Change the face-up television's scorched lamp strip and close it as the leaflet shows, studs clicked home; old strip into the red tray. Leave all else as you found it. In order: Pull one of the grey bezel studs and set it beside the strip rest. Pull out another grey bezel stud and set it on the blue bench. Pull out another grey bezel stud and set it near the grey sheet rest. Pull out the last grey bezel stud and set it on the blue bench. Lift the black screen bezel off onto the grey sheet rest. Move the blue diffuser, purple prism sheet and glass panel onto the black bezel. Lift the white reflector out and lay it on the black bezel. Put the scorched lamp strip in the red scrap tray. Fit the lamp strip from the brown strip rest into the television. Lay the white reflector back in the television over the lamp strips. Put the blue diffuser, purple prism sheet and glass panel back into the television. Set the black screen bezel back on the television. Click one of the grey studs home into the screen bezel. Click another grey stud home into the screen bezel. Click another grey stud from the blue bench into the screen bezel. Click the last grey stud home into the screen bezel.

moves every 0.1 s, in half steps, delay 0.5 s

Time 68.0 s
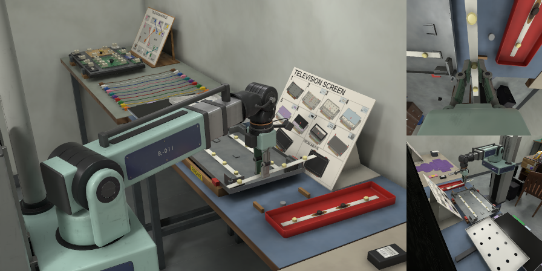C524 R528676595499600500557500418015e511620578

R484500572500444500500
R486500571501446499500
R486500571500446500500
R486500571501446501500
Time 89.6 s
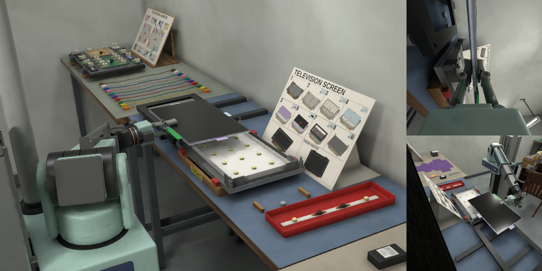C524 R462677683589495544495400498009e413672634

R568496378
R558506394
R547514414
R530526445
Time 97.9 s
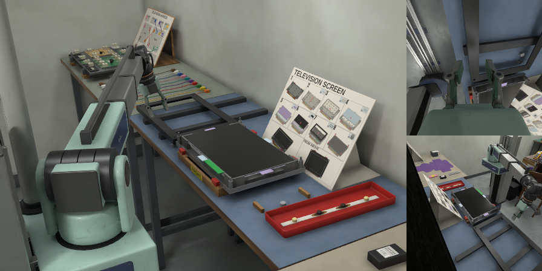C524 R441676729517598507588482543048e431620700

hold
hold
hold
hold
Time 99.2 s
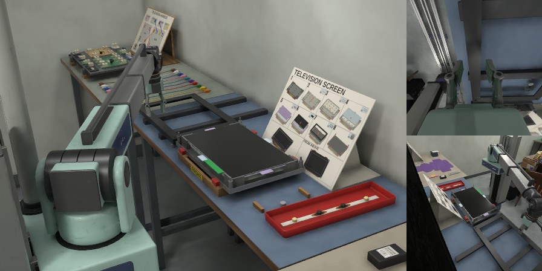C524 R437686744500600500590500544048e436629719

hold
R500500500501500501460
R500500500501500501460
R500500500500500500460
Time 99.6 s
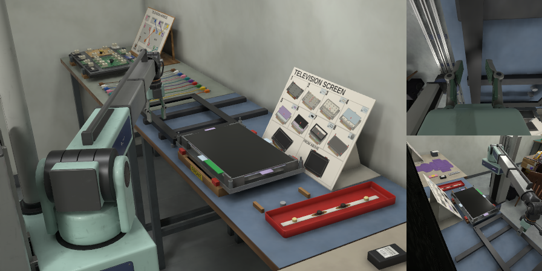C524 R438691744500600499590500544048e437633720

R500500500500500500465
hold
hold
hold
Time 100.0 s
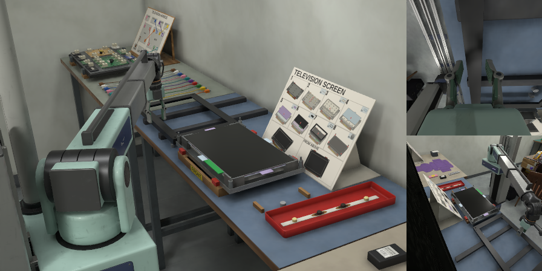C524 R437691744500600500590500544034e437634719

hold
R500480500
R500456500
R501416499
R504390493
R516394465
R531420432
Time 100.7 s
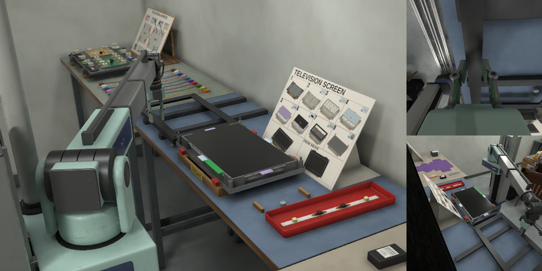C524 R437691744499600500590501544032e437633719

R547454397
R558478377
R562492364
R565496359
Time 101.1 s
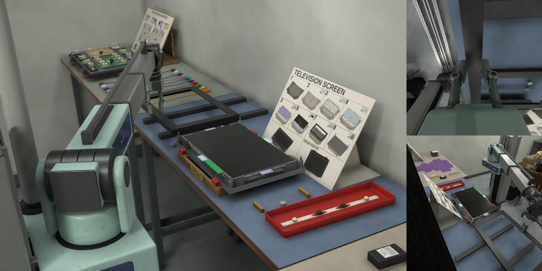C524 R438677743499600500590501544032e437621718

R566498357500500497500
R565498359
R565498359
R565498359
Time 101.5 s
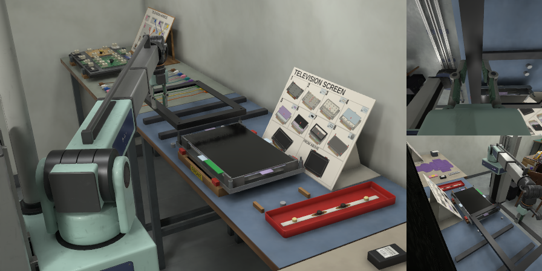C524 R446672727499600500590501544032e445616702

R565498359
R565500359
R565500359
R565500359
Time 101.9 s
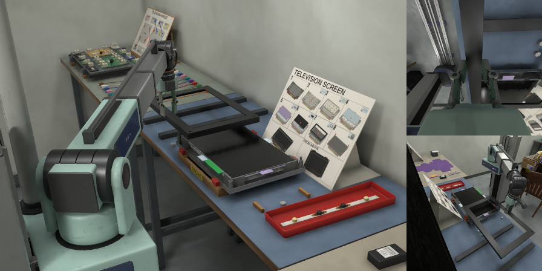C524 R456672705499600500590501544032e453616680

R566498357
R566498357
R565498359
R564502363
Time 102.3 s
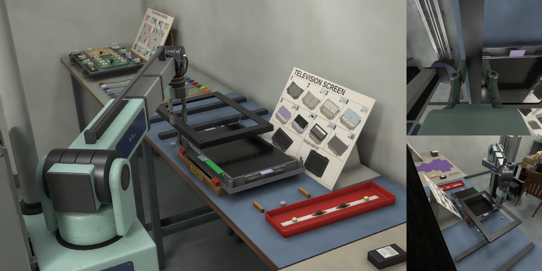C524 R466672684499600500590501544032e462616659

R555512380
R544526405
R527538439
R514542469
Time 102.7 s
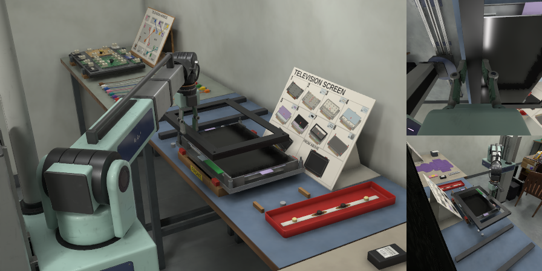C524 R477672662499600500590501544032e470616638

R506532489
hold
hold
hold
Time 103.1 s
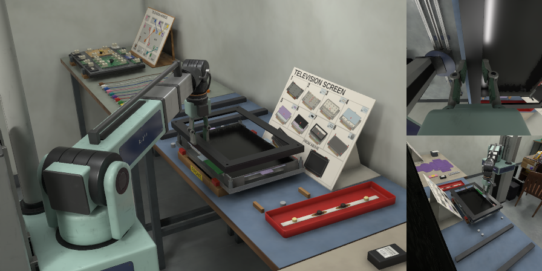C524 R484675646499600500590501544032e476619623

hold
R499500499
R499502499
R499506499
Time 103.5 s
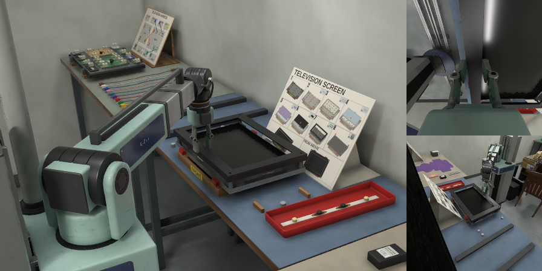C524 R485679644499600500590501544032e476623621

R500510500
R500512500
R500514500
R500514500
R500514500
R500514500
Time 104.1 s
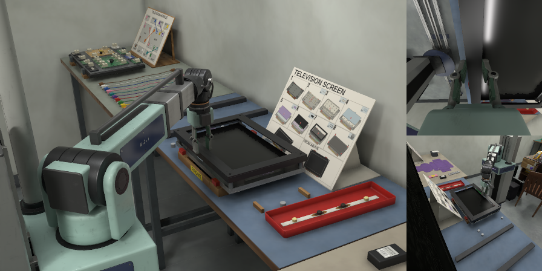C524 R485680644499600500590501544032e476623621

R500512500
R500510500
hold
hold
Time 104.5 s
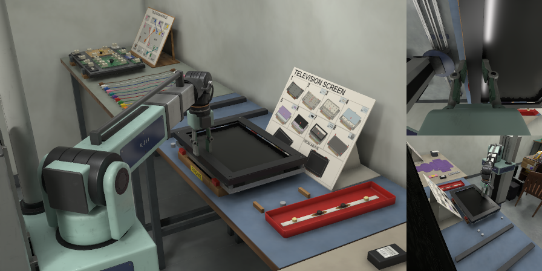C524 R485682644499600500590501544032e476625621

hold
R501500499500500500516
hold
hold
